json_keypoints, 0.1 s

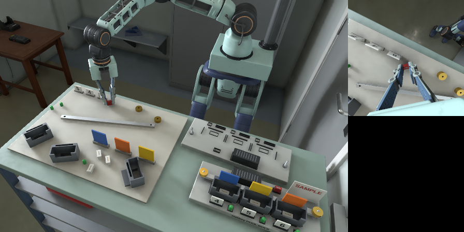R 425 -448 920, 0 0 -100, -62 78 0, 19. Base. Camera 1110 37 1616, -69 -20 -70, -32 95 5
{"arm": {"points": [424.8, -447.7, 1040.2, 436.6, -463.3, 920.2, 412.6, -433.0, 920.2]}, "base": [0.0, 0.0, 0.000]}

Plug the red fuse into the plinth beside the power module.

{"arm": {"points": [424.7, -446.6, 1051.7, 430.8, -454.9, 931.7, 418.3, -439.2, 931.7]}}
